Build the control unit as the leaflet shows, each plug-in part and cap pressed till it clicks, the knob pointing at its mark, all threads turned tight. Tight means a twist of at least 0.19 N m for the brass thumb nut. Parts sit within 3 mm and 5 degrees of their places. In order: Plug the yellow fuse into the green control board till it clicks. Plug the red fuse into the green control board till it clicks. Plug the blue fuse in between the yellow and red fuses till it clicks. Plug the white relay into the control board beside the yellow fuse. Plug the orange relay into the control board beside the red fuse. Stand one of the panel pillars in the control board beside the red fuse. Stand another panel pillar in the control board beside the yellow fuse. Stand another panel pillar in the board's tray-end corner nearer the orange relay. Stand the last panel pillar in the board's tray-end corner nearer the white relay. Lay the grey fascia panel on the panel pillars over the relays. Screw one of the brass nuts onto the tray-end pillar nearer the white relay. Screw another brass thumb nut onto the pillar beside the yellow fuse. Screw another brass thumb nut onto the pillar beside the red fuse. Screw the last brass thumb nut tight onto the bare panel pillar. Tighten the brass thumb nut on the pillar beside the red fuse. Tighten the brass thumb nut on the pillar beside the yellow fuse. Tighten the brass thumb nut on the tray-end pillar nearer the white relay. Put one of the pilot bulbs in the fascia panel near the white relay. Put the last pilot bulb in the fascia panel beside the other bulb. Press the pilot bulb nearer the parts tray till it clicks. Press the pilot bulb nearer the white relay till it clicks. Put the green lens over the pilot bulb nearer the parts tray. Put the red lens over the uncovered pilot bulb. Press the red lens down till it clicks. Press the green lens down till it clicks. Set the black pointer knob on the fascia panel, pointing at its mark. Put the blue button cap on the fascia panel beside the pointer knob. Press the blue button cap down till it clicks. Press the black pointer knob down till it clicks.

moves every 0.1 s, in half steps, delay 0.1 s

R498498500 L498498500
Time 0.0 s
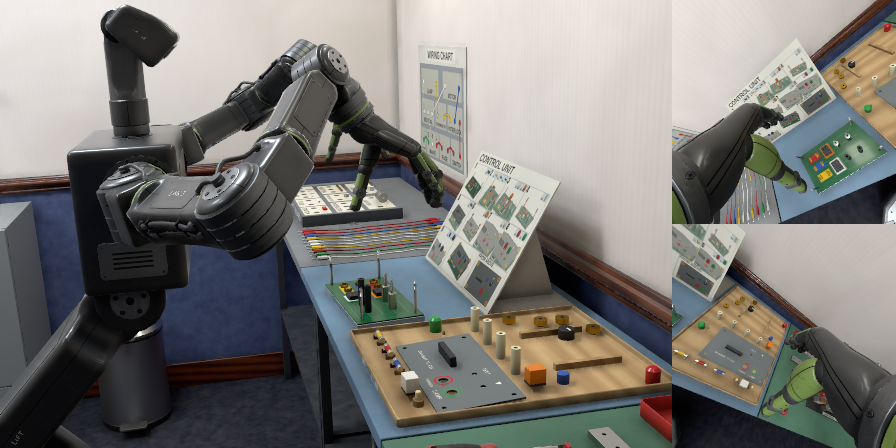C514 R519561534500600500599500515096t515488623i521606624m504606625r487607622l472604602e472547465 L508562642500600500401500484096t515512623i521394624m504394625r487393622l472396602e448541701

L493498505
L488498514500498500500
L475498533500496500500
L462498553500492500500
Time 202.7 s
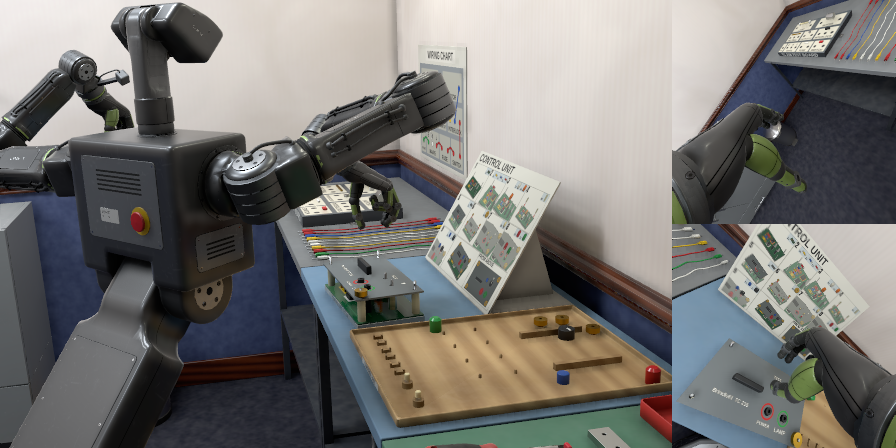C514 R516597644500600501595499531036t515521624i523572625m506573625r490540566l479540559e536530579 L367562712500600500469500405096t515512623i521394624m504394625r487393622l472396602e311560654

R563498455500464500500
R564498453500462502500e521518386
R564500453498462502500e515526387
R564500453500464500500e507532390
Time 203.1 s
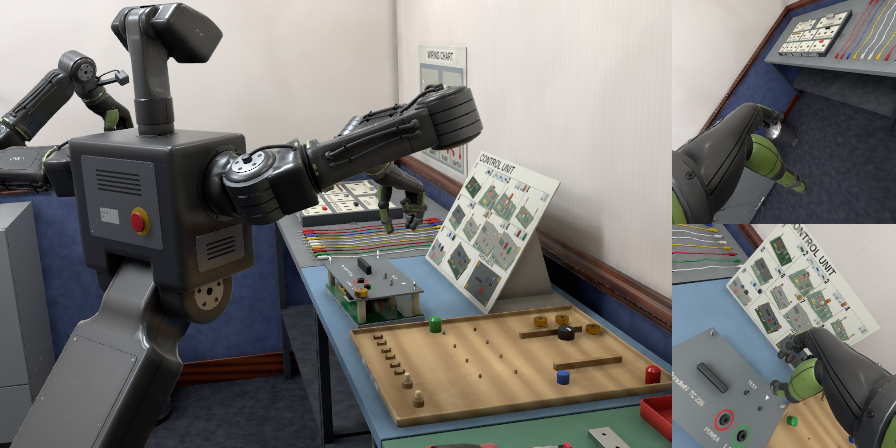C514 R530597635500600501583500556036t515521624i523572625m506573625r490540566l479540559e544535555 L367562712500600499469500405096t515512623i521394624m504394625r487393622l472396602e311561654

R564500453500464500500
R563500455500462500500
R565500455500462500500
R565500455498462500500
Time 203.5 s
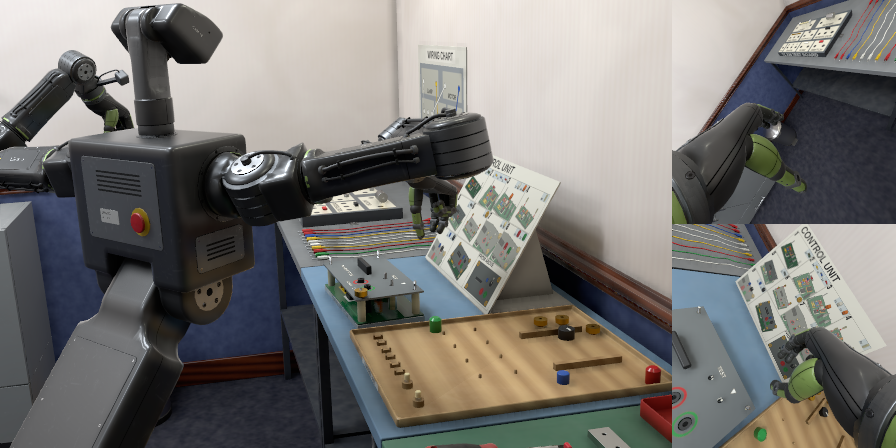C514 R544597625500600501565499576036t515521624i523572625m506573625r490540566l479540559e544542532 L367562712500600500469500405096t515512623i521394624m504394625r487393622l472396602e311561654

R563500455498462500500
R563500455500462500500
R563500455500462500500
R563500455500462500500
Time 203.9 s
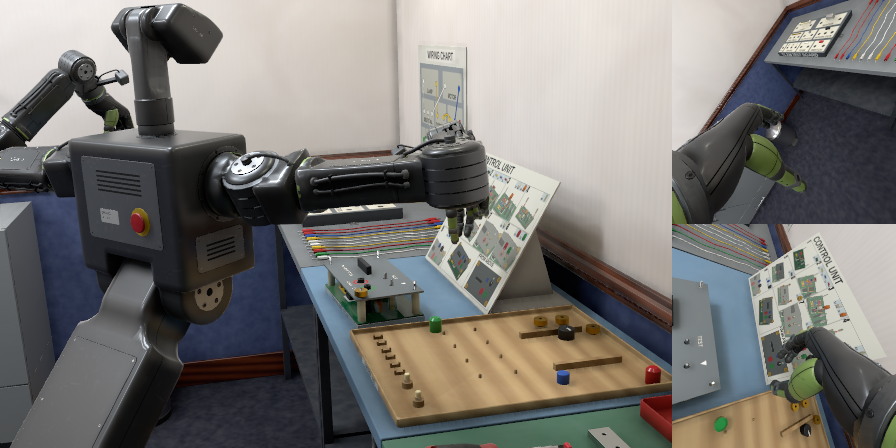C514 R558597615500600501542499591036t515521624i523572625m506573625r490540566l479540559e540550518 L367562712500600500469500405096t515512623i521394624m504394625r487393622l472396602e311561654

R563502455500460500500
R563502457500460500500
R563510457500462500500
R563520457500462500500
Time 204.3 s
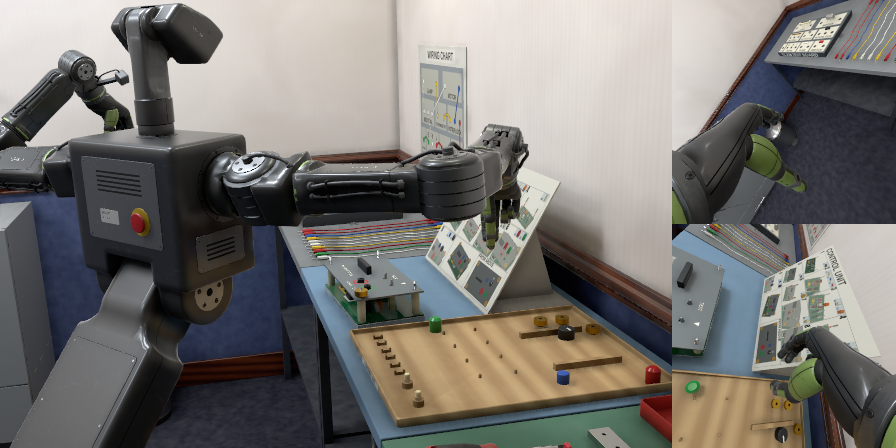C514 R571598606500600501515499599036t515521624i523572625m506573625r490540566l479540559e538553514 L367562712500600500469500405096t515512623i521394624m504394625r487393622l472396602e311561654

R559532460498464500500e509492522
R550544465498468500500
R540550474500476500500
R530558478500482500500
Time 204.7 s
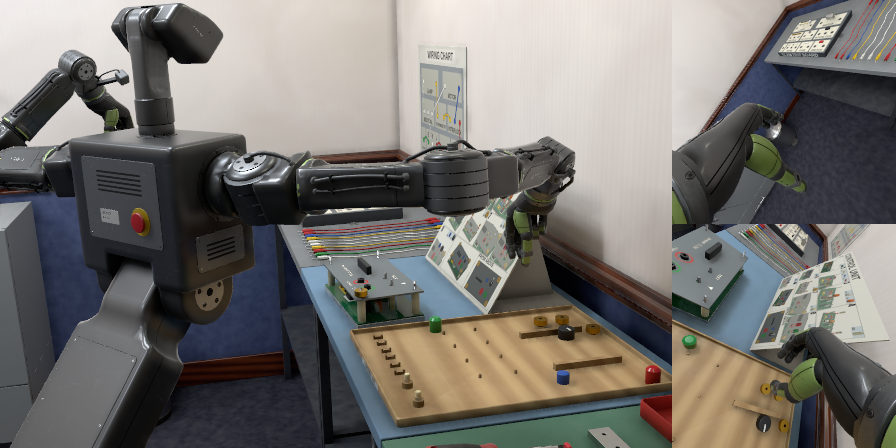C514 R584606597499600500491500600036t515521624i523572625m506573625r490540566l479540559e540553517 L367562712500600500469500405096t515512623i521394624m504394625r487393622l472396602e311561654

R519558485500488498500
R512556490500492498500
R507554495
R502550498500498500500
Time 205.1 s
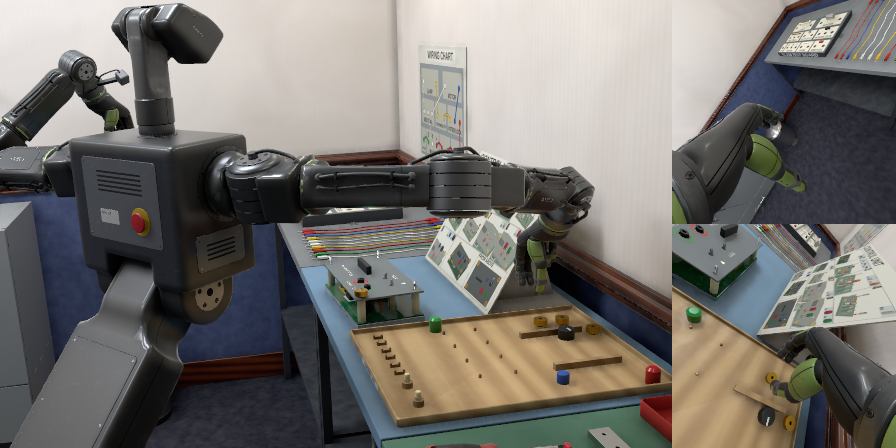C514 R588619595500600500483500599036t515521624i523572625m506573625r490540566l479540559e542555521 L367562712500600500469500405096t515512623i521394624m504394625r487393622l472396602e311561654

R500542500
R500530500
R500514498
hold
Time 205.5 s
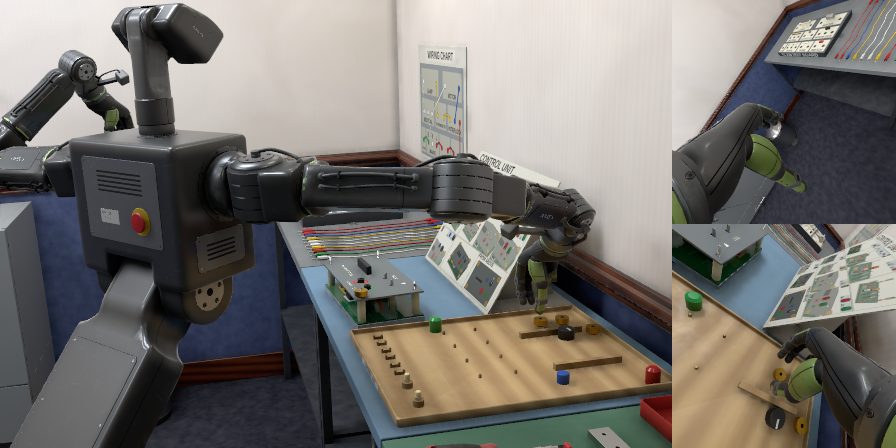C514 R588627595500600500482500598036t515521624i523572625m506573625r490540566l479540559e543557524 L367562712500600500469500405096t515512623i521394624m504394625r487393622l472396602e311561654

hold
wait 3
R500500502
hold
R498500502
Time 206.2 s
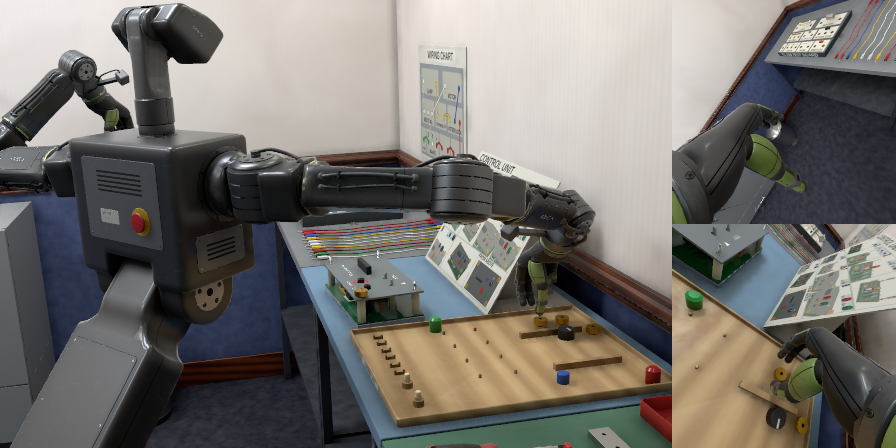C514 R588627595500600500482500598036t515521624i523572625m506573625r490540566l479540559e543558524 L367562712500600500469500405096t515512623i521394624m504394625r487393622l472396602e311561654

hold
R500498500
R502498500
R507500505
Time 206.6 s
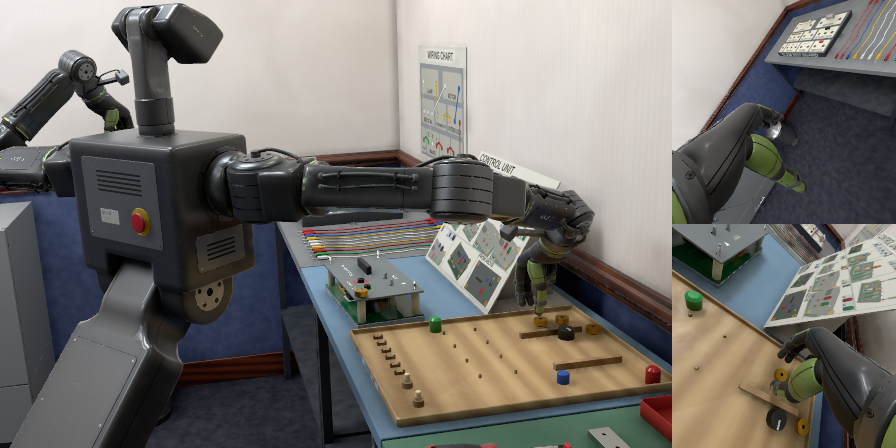C514 R588627595500600500482500598036t515521624i523572625m506573625r490540566l479540559e543558524 L367562712500600500469500405096t515512623i521394624m504394625r487393622l472396602e311561654

R513504508
R519510511
R521516511
R513522506
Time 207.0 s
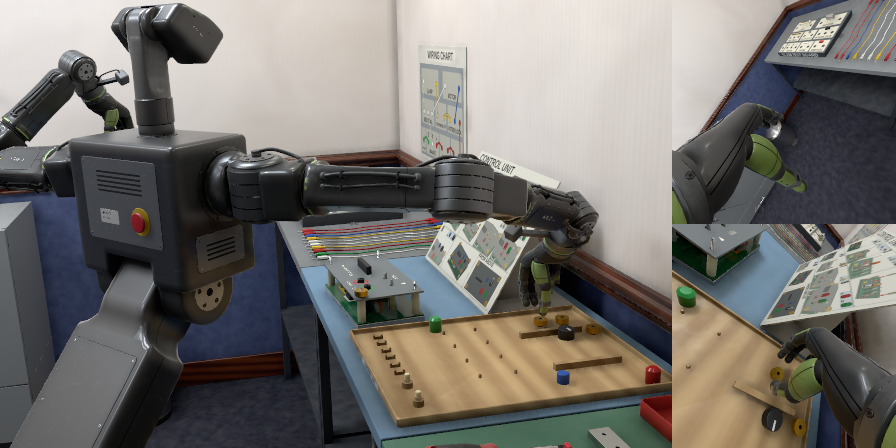C514 R590629596500600500482500598036t515521624i523572625m506573625r490540566l479540559e544558527 L367562712500600500469500405096t515512623i521394624m504394625r487393622l472396602e311561654

R506524503
R500522500
R500516500
R500508498
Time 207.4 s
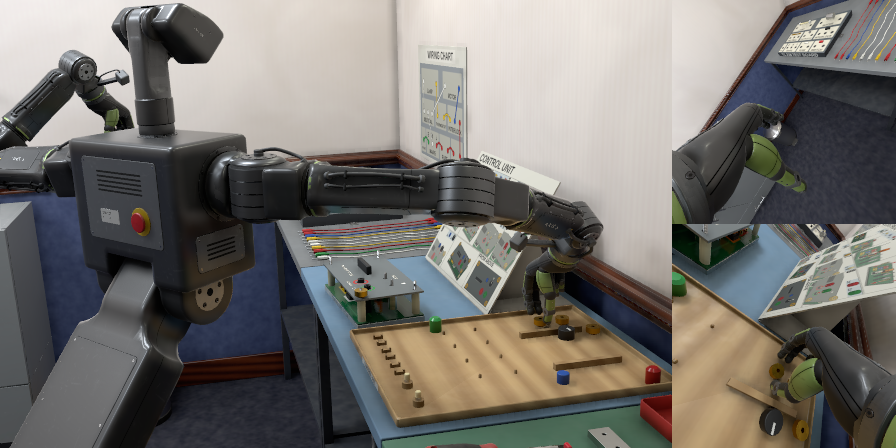C514 R592634597500600500482500598036t515521624i523572625m506573625r490540566l479540559e545561531 L367562712500600500469500405096t515512623i521394624m504394625r487393622l472396602e311561654

hold
hold
R498500500t500505500i500495500m500496500
hold
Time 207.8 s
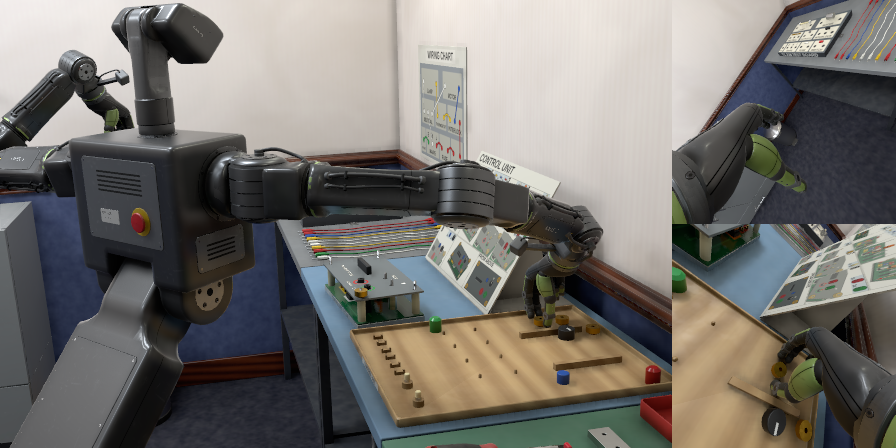C514 R592635597500600500482500598036t515521624i523572625m506572625r490540566l479540559e545561531 L367562712500600500469500405096t515512623i521394624m504394625r487393622l472396602e311561654

Rt500505500i500495500m500496500
Rt500505500i500495500m500496500
Rt500504500i500495500m500496500
Rt500504500i500495500m500496500
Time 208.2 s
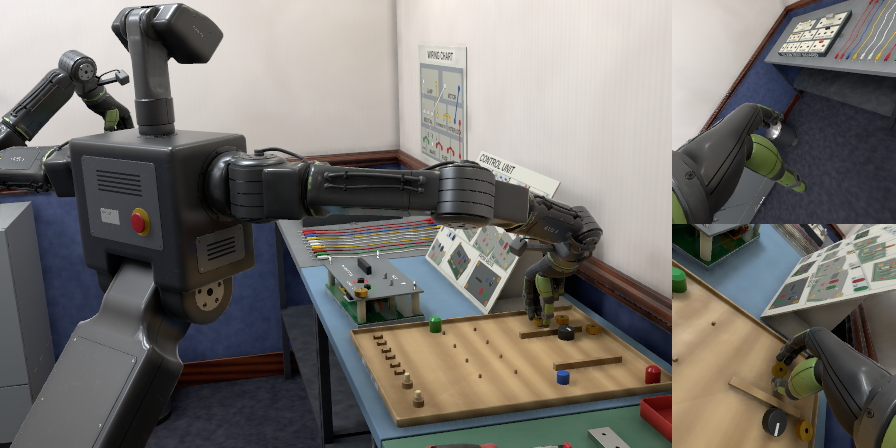C514 R592635597500600500482500598024t515528624i523566625m506567625r490540566l479540559e545561531 L367562712500600500469500405096t515512623i521394624m504394625r487393622l472396602e311561654

Rt500504500i500495500m500496500
R500498500t500499500i500499500m500495500
Rt501504499i500498499m500499499
Rt501512497i499495498m500497498r500500498l500500498
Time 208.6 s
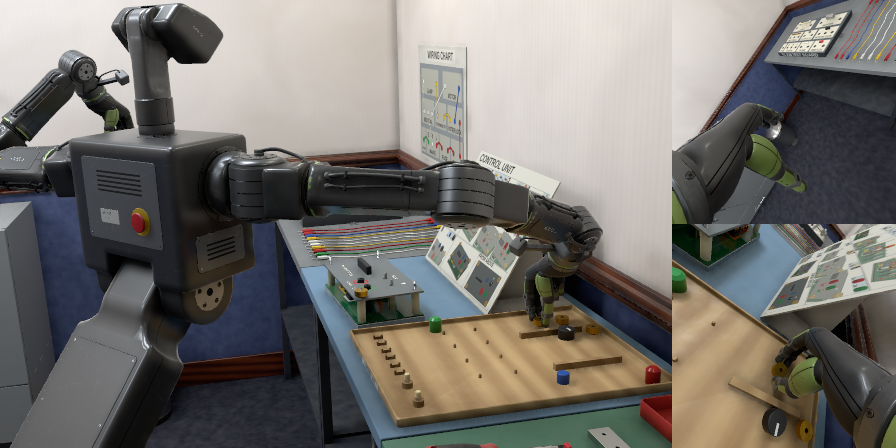C514 R592635597500600500482500598020t515528625i524563626m506563626r490540566l479540559e545561531 L367562712500600500469500405096t515512623i521394624m504394625r487393622l472396602e311561654

Rt502518495i499493498m500496498r500500497
Rt501513496i499494498l500500497
Ri499493498m500494498r500500497
Rr500500497l501501498
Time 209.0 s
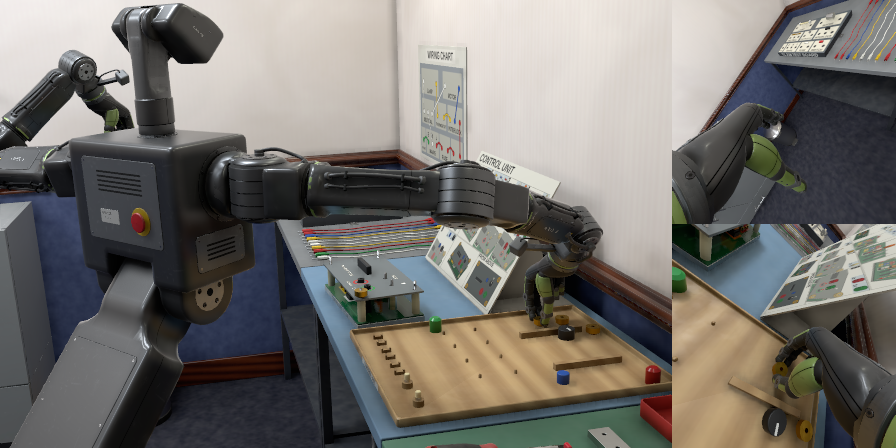C514 R592635597500600500482500598018t515531624i524563625m506564625r490540563l479540557e545561531 L367562712500600500469500405096t515512623i521394624m504394625r487393622l472396602e311561654

Rt501512497l501501498
Rr500500497l500501498
Rt501513497i499492498l500500498
R500496500t501514496m499493498r500501497l500500498
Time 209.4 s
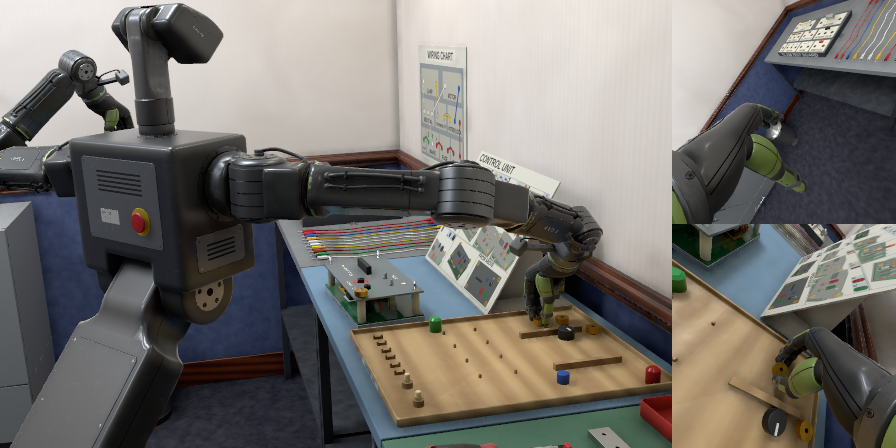C514 R592635597500600500482500598018t515530624i524562625m506564625r490540560l479541554e545561531 L367562712500600500469500405096t515512623i521394624m504394625r487393622l472396602e311561654

R500484500l500501498
R500470500m500493497l500501498
R498448500500498500500t501515495r499501498
R496430499
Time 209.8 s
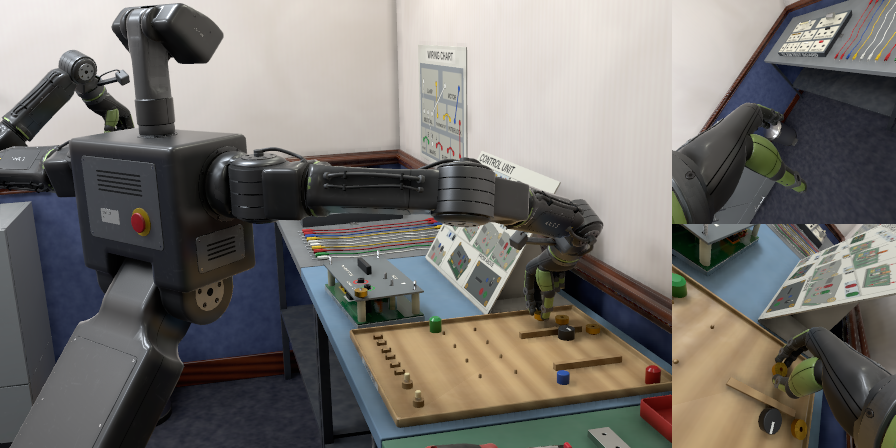C514 R592631597500600500482500598017t515530624i524562626m506564625r490541557l478541552e545560530 L367562712500600500469500405096t515512623i521394624m504394625r487393622l472396602e311561654

R492420499500494500500
R486420496500488500500r500502499
R475428492500478500500
R467440491500470502500
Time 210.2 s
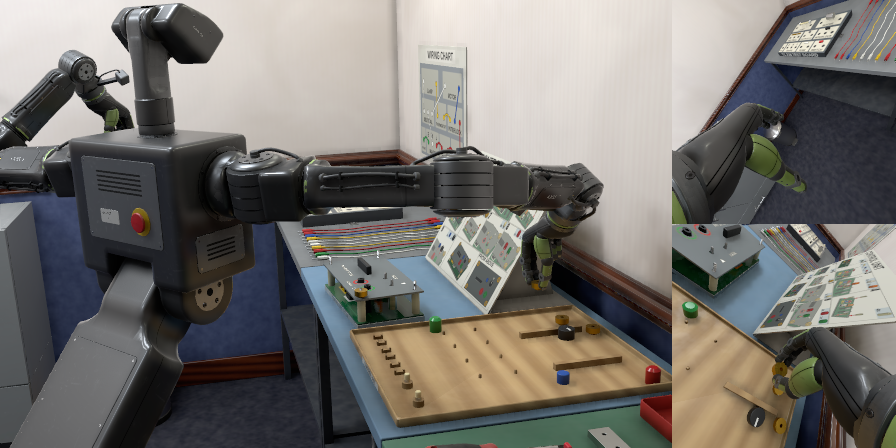C514 R590614597500600500475500597017t515531624i524562626m507564625r490542556l478542551e544556526 L367562712500600500469500405096t515512623i521394624m504394625r487393622l472396602e311561654

R463460490500466502500t502517495i498491497m499492497
R465478491502468500500e499490496
R471490492502474500500
R475496494500480502500
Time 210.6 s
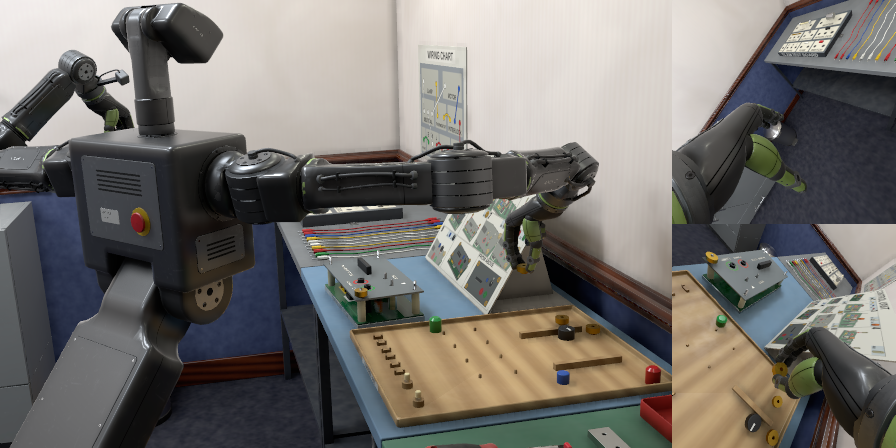C514 R582607594500600501453500589017t515531624i524562626m506564625r490543556l478542551e543554524 L367562712500600500469500405096t515512623i521394624m504394625r487393622l472396602e311561654

R468500497500474502500
R460498500500466502500
R452498507500464500500
R447498514502462500500
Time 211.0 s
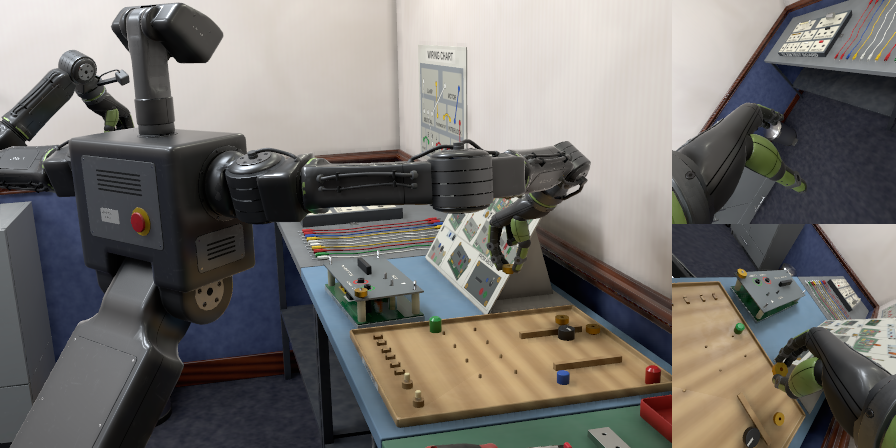C514 R575607594500600500436500577017t515531624i523562626m506564625r490543556l478542551e543554524 L367562712500600500469500405096t515512623i521394624m504394625r487393622l472396602e311561654

R444498520502462500500
R441498529500462502500
R439498539500462502500e507490531
R438498547502462500500e508488538
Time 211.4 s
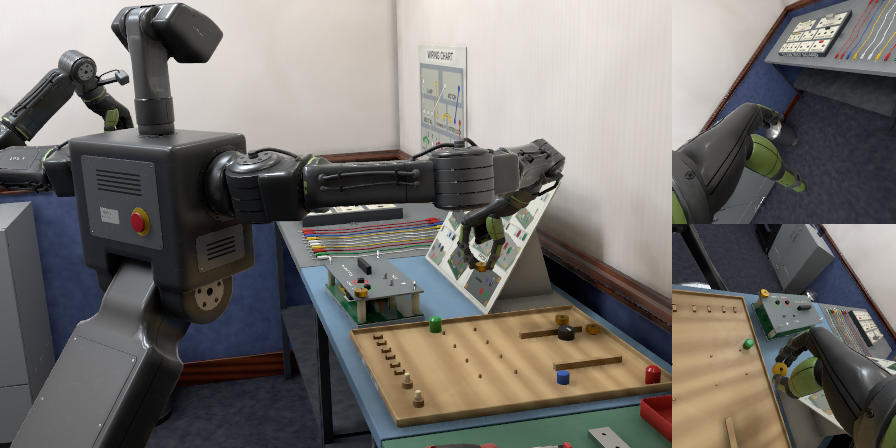C514 R562607599500600501417499555017t515531624i523562626m506564625r490543556l478542551e544553527 L367562712500600500469500405096t515512623i521394624m504394625r487393622l472396602e311561654

R435498555502464500500e511488550
R430500558500462500500
R430498560500462500500
R430498560502462500500
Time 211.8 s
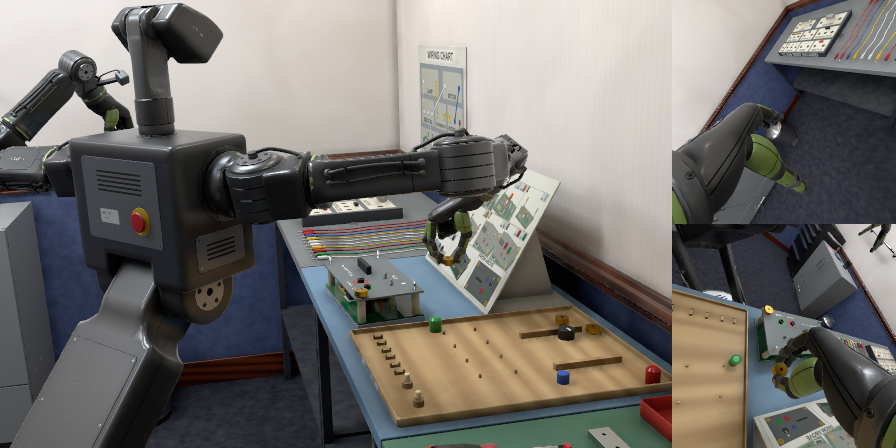C514 R548607612500600501404500529017t515531624i523562626m506564625r490543556l478542551e546551538 L367562712500600500469500405096t515512623i521394624m504394625r487393622l472396602e311561654

R430498562502462500500e503492575
R430498562502462500500e498488579
R430498560502462500500
R430498560500462500500
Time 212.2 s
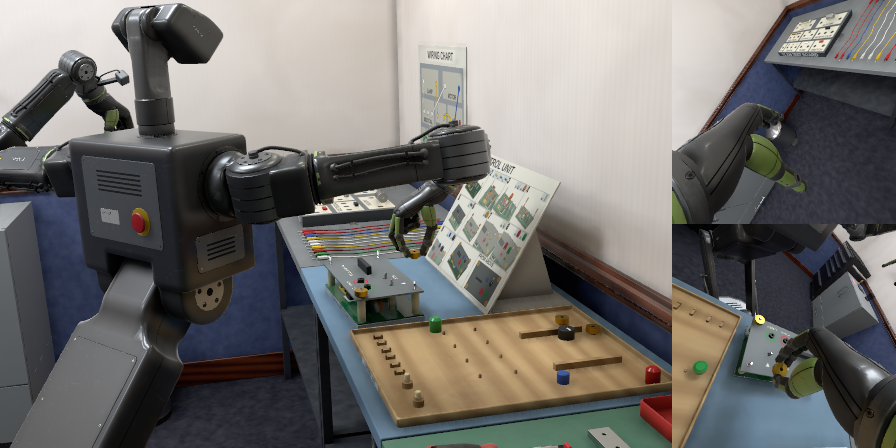C514 R533607625500600502400500501017t515531624i523562626m506564625r490543556l478542551e547549554 L367562712500600500469500405096t515512623i521394624m504394625r487393622l472396602e311561654

R432498561500462500500
R432498561502462500500e476494591
R432498561502462500500e470496593
R430498560502462500500e462496593
